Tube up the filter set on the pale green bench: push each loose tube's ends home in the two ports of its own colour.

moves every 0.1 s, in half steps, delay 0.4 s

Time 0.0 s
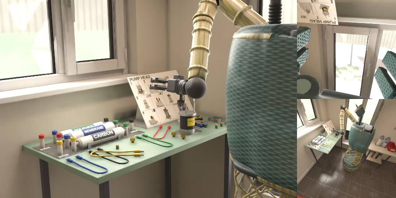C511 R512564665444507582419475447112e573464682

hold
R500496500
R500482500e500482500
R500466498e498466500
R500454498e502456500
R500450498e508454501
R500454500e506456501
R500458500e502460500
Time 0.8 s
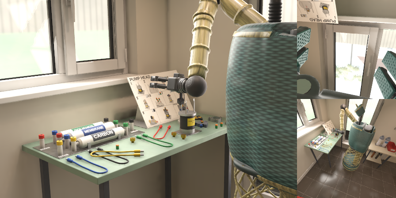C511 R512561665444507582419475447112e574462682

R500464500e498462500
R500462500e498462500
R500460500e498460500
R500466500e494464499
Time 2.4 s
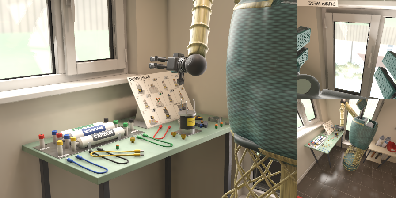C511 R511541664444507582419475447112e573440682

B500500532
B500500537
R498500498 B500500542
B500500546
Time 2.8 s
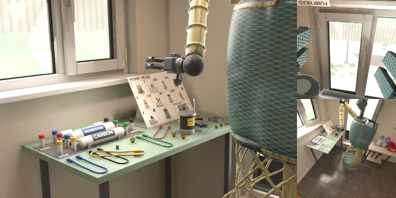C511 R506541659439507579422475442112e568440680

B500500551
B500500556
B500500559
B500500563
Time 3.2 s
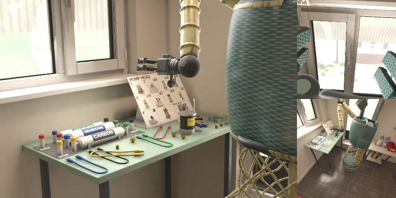C511 R495541645430507571430475434112e554440674

R500498498 B500500567
B500500570
B500500573
B500500576
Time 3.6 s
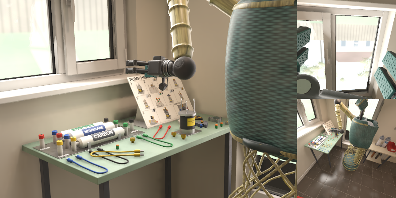C511 R482541624419507558442475422112e537440663

B500500578
B500500580
B500500582
B500500584
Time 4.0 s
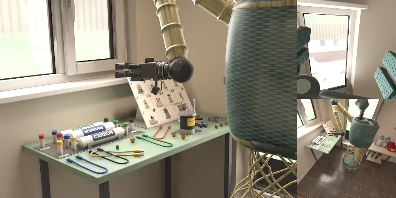C511 R472540594408507539460475412112e517440645

B500500585
R502500498 B500500585
B500500585
B500500585
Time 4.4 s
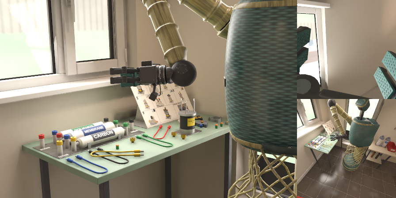C511 R468540559401507516483475405112e500440619

B500500585
B500500585
B500500584
B500500582
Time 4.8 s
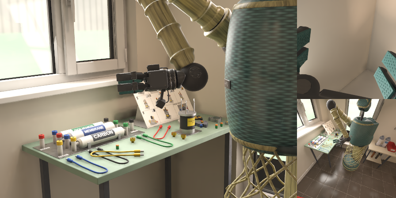C511 R474541521401507490508475403112e489441588

B500500580
B500500577
B500500575
B500500573
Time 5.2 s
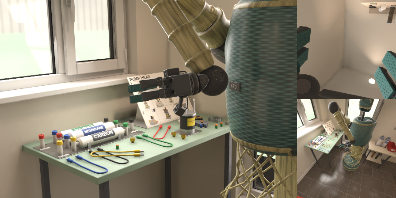C511 R489541487407507465533475409112e486441555

B500500570
R500500500 B500500566
R498500502 B500500563
B500500559
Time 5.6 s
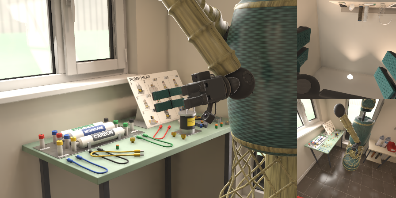C511 R510540460417507444553475419112e491441525

B500500555
B500500550
B500500546
B500500541
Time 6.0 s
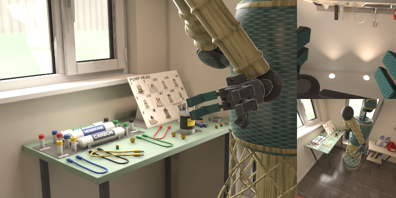C511 R532541442430507429568475431112e501441501

B500500536
B500500531
B500500526
R498500500 B500500521
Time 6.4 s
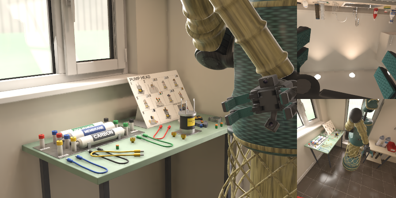C511 R551541432442507419578475442112e512441485

B500500516
R498498502 B500500510
hold
B505500501
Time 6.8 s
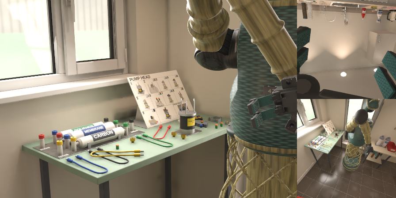C511 R563541426449507414583475449112e520441475

R500500500 B515500500
B526500500
B537500500
B546500500
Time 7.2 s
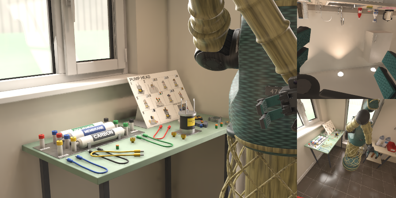C511 R566540425451507413584475451112e522440472

B554500500
B559500500
B562500500
B563500500
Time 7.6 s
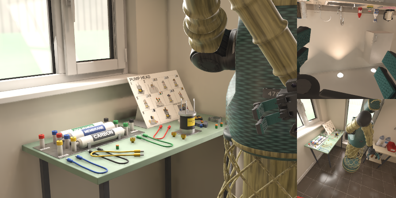C511 R560540414452507413584475452112e518440463

B560500500
B555500500
B548500500
B539500500
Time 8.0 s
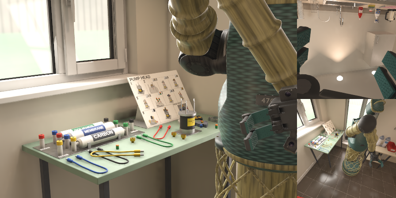C511 R548541390452507413584475452112e506440440

B529500500
B517500500
B506500499
B500500495
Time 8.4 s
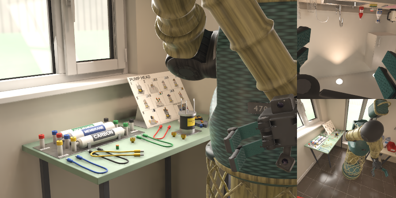C511 R537541370452507413584475452112e495440419

B499500489
B500500482
B500500476
R498500500 B499500469
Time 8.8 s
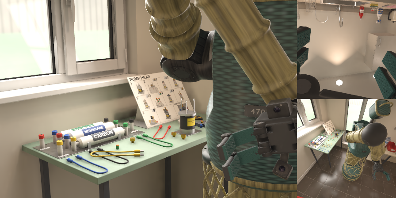C511 R534541365451507413584475451112e491440412

B499500463
B500500457
B500500451
R498502498 B500500446
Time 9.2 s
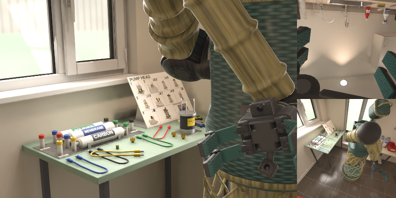C511 R526541368446507416581475446112e487440416

B500500441
B500500436
B500500432
B500500429
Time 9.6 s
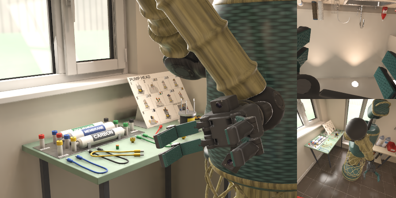C511 R508541377435507424573475436112e477440429

R500498502 B500500426
B500500423
R500500502 B500500420
B500500418
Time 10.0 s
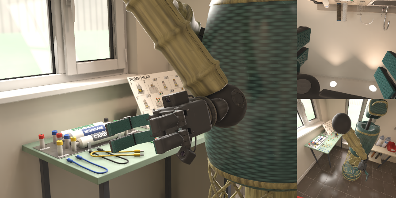C511 R485541394422507438558475423112e465440451

B500500416
B500500416
B500500416
B500500416
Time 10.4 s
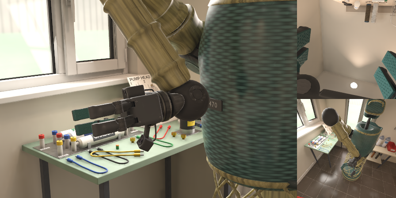C511 R462541420409507459539475411112e456440480

B500500416
B500500418
B500500420
B500500423
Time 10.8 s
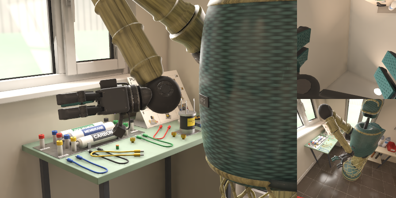C511 R446541453402507483515475404112e455440512

B500500426
B500500429
B500500432
B500500436
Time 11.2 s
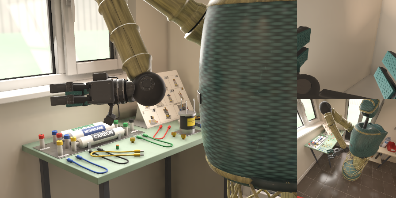C511 R438541488401507508491475404112e462440543

B500500441
R500500498 B500500446
B500500452
B500500457
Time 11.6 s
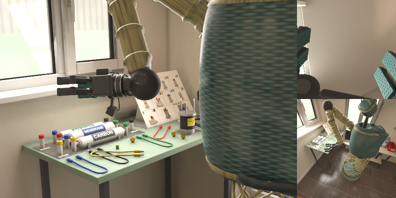C511 R439541519405507529470475408112e474440568

R500498498 B500500463
B500500469
R500500498 B500500476
B500500482
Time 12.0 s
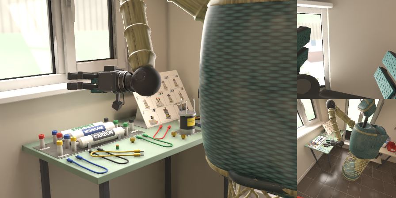C511 R443541541410507544456475414112e486440585

R499500496 B500500488
hold
R500500498
hold
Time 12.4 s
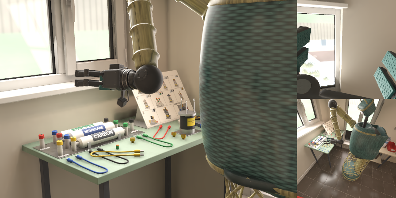C511 R447540553415507552449475418112e495440594

hold
hold
hold
hold
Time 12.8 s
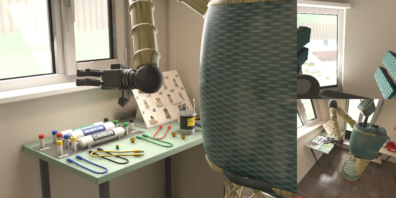C511 R448540555415507553447475419112e497440596

R496504501500500498500
R492508503497502496500e498514523
R489510508497502494500e498522539
R484514513497502492500e498530547
R480518515496502490500e499534555
R477522518494502489500e500542563
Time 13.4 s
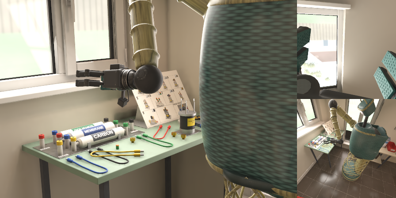C511 R447541555416508553447476419112e497441596

R475526522494502487500e504550572
R472530529493502485500e507558578
R471534535493504485500e510564582
R470538539493504485500e514572585
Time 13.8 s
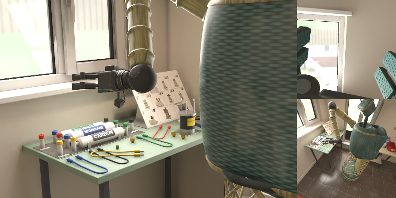C511 R443545558417515554444477421112e496447606

R471542545495502483500e521578588
R472544551495502483500e527578589
R475546557493502483500e532582584
R478552563495502483500e536586579
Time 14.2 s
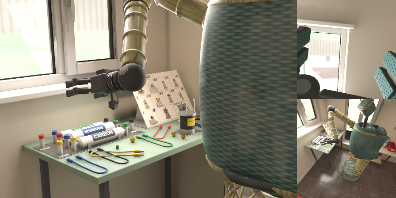C511 R437551565421526556439479424112e497459622

R481554566495502485500e539586573
R485554567497504484500e542582570
R491554568497502484500e547578563
R495554568498502486500e548572557
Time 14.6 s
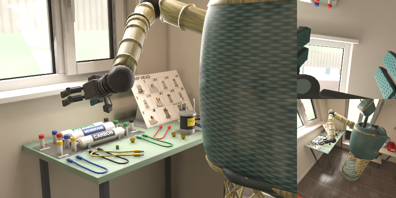C511 R431562577427539556435485426112e503477641

R499552567498502488500e547568549
R500548561498502488500e543560541
R503544554500502490500e540552536
R506538548501502492500e538544530
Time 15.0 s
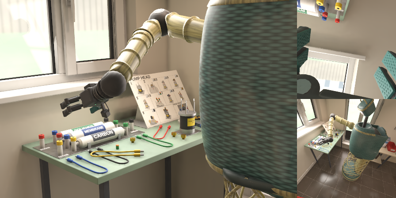C511 R428574592434549557431492428112e512495656

R507532539501500492500e532538523
R505522530499500494500e525526516
R503516518e513516508
R501506508500500498500e504506501
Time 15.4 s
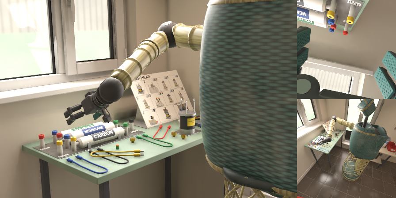C511 R429584605440555558430497429112e522508666

hold
hold
hold
hold
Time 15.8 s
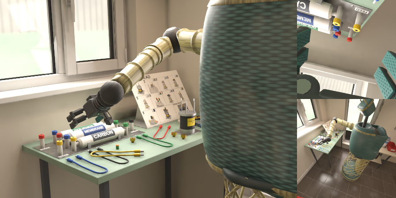C511 R430589611442557558429499429112e527514670

R502520498500500500460
R502544498500500500460
R502576498500500500460
R500594498500500502460
R500584500500500500462
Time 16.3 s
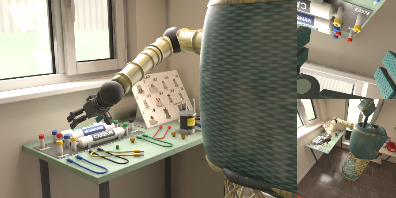C511 R430589611442558558429500429112e527514670

R498556502
R500526500
hold
hold
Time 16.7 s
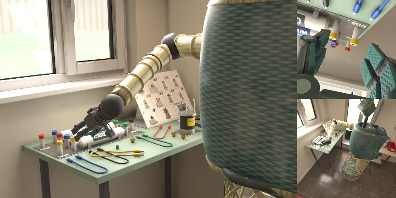C511 R430604611442557558429500429057e525523668

hold
hold
R494508503
R489518506
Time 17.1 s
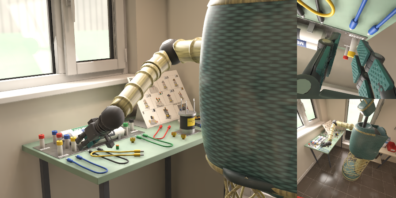C511 R430612611442558558429500429032e524527667

R482534511500498500500
R474546516
R477546518500498502500
R482534515
R489520510
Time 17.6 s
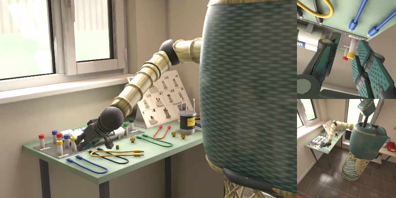C511 R429613612442558558429500429032e523528667

R495512505
hold
hold
R500498498500500500468
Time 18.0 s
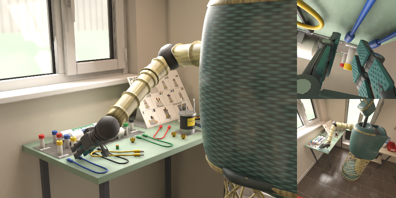C511 R424623616441557557430500429032e522533666

hold
R500500500
hold
hold
